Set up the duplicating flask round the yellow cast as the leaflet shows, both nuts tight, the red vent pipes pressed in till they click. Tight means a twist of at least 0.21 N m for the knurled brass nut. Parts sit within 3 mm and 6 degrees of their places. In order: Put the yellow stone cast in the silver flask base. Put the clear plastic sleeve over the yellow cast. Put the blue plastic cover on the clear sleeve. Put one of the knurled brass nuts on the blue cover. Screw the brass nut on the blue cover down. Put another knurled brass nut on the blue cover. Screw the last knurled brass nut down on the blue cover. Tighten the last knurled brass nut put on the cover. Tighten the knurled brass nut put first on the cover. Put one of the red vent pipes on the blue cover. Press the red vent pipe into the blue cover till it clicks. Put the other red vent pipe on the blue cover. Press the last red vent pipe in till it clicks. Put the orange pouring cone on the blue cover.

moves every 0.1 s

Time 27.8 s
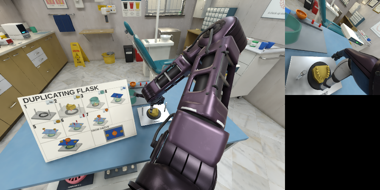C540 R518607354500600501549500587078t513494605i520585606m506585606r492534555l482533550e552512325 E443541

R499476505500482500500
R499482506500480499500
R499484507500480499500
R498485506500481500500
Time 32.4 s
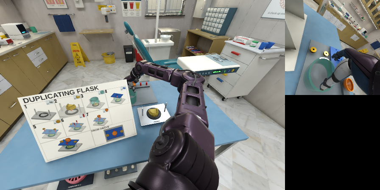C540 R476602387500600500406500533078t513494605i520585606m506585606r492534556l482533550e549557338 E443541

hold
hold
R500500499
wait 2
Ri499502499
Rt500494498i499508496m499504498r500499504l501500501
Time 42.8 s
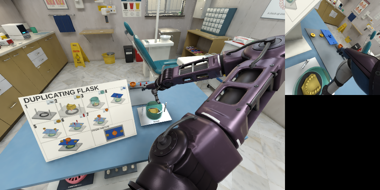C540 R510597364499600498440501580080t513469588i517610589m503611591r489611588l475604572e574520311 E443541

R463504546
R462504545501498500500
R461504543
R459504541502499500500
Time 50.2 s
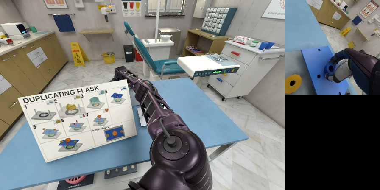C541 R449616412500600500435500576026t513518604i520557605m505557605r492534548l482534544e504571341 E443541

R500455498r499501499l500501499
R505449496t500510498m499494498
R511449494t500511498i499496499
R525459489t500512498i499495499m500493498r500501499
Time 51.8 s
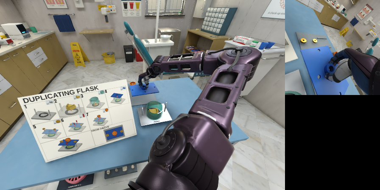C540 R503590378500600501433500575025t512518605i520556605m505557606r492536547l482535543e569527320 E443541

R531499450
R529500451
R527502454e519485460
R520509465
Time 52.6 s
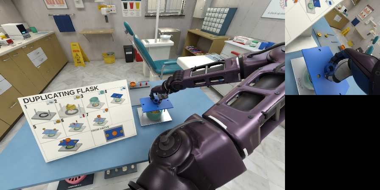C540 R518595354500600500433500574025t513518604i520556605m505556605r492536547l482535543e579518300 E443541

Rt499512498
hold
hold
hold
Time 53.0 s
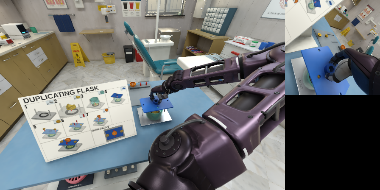C540 R518595354500600500432500574025t512518605i520556605m505557605r492536547l482535543e579518301 E443541

R498501500
R497501501
hold
hold
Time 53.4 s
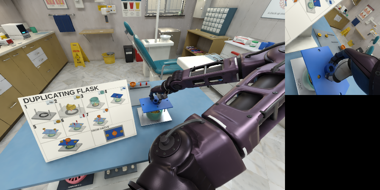C540 R518596354500600500432500574025t512518605i520556605m505557605r492536547l482535543e579518301 E443541

hold
Rt501512497r500499502
R499500499
hold
Rr500499502
hold
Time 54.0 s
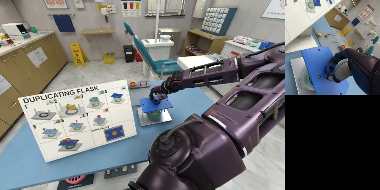C540 R518596354500600500432500574025t512518604i520556605m505557605r492534550l482535543e579518301 E443541

hold
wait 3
R498500499500501500500
hold
R497502499501502500500
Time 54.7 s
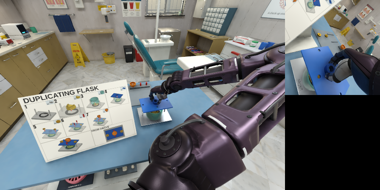C540 R518596354500600500433500574025t512518604i520556605m505557605r492534550l482535543e579519301 E443541

R497503498501502500500
R496504498
R497504498
R498505499
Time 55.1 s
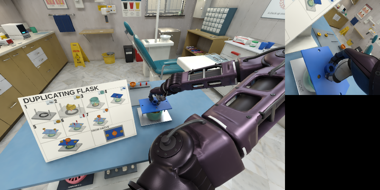C540 R517598354500600500434499575025t512518604i520556605m505557605r492534550l482535543e580521302 E443541

R499505499
R499505500
R499506500
R499506500
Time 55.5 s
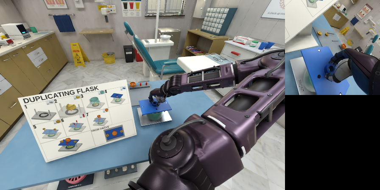C540 R517600354500600500434499575025t512518604i520556605m505557605r492534550l482535543e580523303 E443541

R499506499
R499505499
R498505499
R499505499
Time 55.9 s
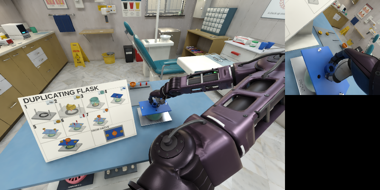C540 R517603354500600500434499575025t512518604i520556605m505557605r492534550l482535543e581525304 E443541

R499505499
R499504499
hold
hold
R499499500
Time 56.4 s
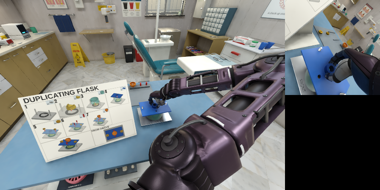C540 R517604354500600501434499575025t512518604i520556605m505557605r492534550l482535543e581526304 E443541

hold
hold
R498500499
hold
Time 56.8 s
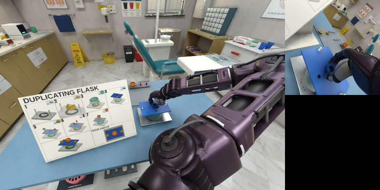C540 R517604354500600500434499575025t512518604i520556605m505557605r492534550l482535543e581526304 E443541

hold
Rt500508498i500497499m500496498r500499501
Rt500502500i500499500m500499500r500500501
Rt500498500i500502500m500501500r500501500
Rt500496500i500504500m500504500r500501499
Rt500494500i500508500m500508500r499500500l500500501
Rt500487500i500515500m500516500r500500502l500500502
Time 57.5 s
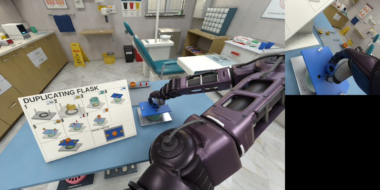C540 R517604354500600500434499575037t512513604i520562605m505563605r491534550l482535543e581526304 E443541

Rt500491500m500512500r500500504l500499502
Rl501498504
Rr500499502l500499503
Rr500500502
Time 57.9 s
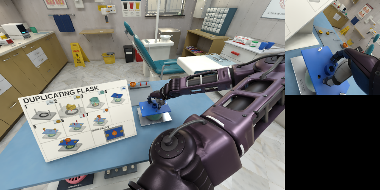C540 R517604354500600500434499575055t512505604i520573605m505573605r492533554l482534547e581526305 E443541

Rl500500501
R499499500l500500501
R499496500l500500501
R499489499m501500500l500500501
R496482502l501499502
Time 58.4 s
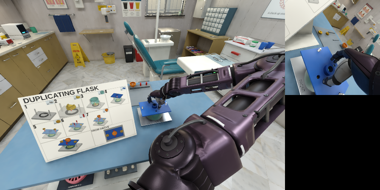C540 R517602354500600500434499575055t512505604i520573605m505573605r492534555l482533548e580524304 E443541

R489479513500499500500l501500501
R480482525500498500500
R471490536500496500500
R466498542500495500500l500500501
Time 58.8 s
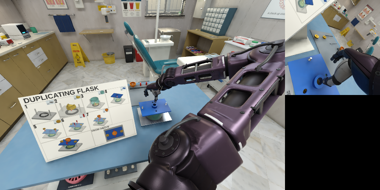C540 R511595362500600500432500574055t512505604i520573605m506573605r492534555l482533549e575522310 E443541

R463501545500495500500
R463501545501495500500
R463501545501495500500
R463502543501495500500
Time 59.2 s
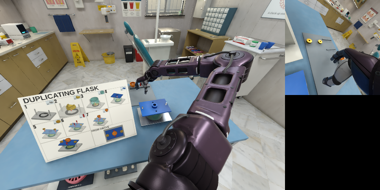C540 R497596380500600500427500569055t512505604i520573605m506573605r492534555l482533550e565534326 E443541

R458502539501495500500
R454501531501495500500
R448501521501495500500
R445501510501496500500e453539519
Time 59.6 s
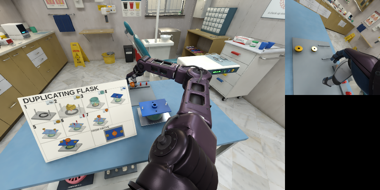C541 R479597393500600499422500563055t512505604i520573605m506573605r492534555l482533550e550554337 E443541

R442501500501496500500e453530514
R443503494502496500500
R449513490502496500500
R456523490501497500500
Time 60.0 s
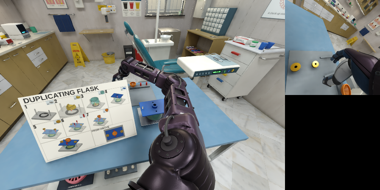C540 R460598392500600499419500559055t512505604i520573605m506573605r492534555l482533550e532564342 E443541

R470534493501498500500
R483539496
R494535497
R498525498
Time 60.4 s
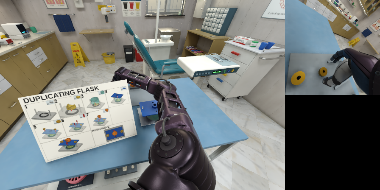C540 R449613390500600500418500557055t512505604i520573605m506573605r492534555l482533550e525571342 E443541

R500512499500500500500
R500504499
hold
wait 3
R501498498
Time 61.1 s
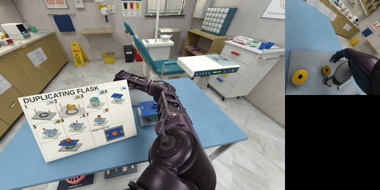C540 R449616390500600500418500557055t512505604i520573605m506573605r492534555l482533550e525572341 E443541

hold
R501498498
hold
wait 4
R500506499t500506500i500495500m500495500
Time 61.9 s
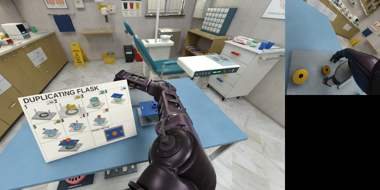C540 R449616390500600500418500557055t512505604i520573605m506573605r492534555l482533550e525572341 E443541

R500512499500499500500
R500510499i500495500m500495500
Rt500505500i500495500m500495500
R500500499i500495500m500495500
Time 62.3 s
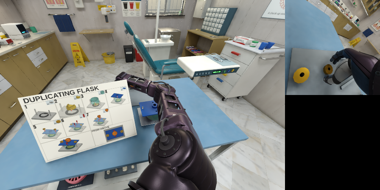C540 R449619390500600500417500556044t512511604i520568605m506568605r492534555l482533550e525573341 E443541

Rt500504500i500495500m500495500
R500505499t500504500i500495500m500495500
R500509499t500504500i500495500m500495500
R500508499t500504500i500495500m500495500
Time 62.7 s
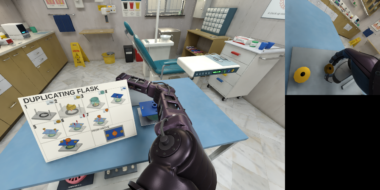C540 R449622390500600500417500556032t512516604i520561605m506561605r492534555l482533550e525574341 E443541

Rt500504500i500495500m500495500
Rt500504500i500495500m500495500
Rt500504500i500495500m500495500
Ri500499499m500499499
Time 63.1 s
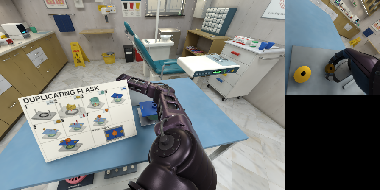C540 R449622390500600500417500556025t512519605i520557606m506556606r492534555l482533550e525574341 E443541

Rt501509498i499497499m499497498r500500498l500500498
Rt502514496i499495498m499495497
Rr500500497
Rt501513497i499492498m500493498l501500498
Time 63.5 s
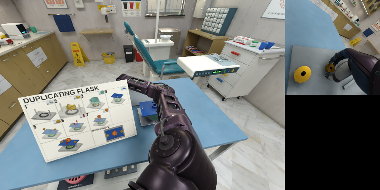C540 R449622390500600500417500556023t513521604i520557605m505556605r492534553l482533549e525574341 E443541

Rr500500498
Rr500500498l501500498
Rt500513497r500500498l500500498
hold
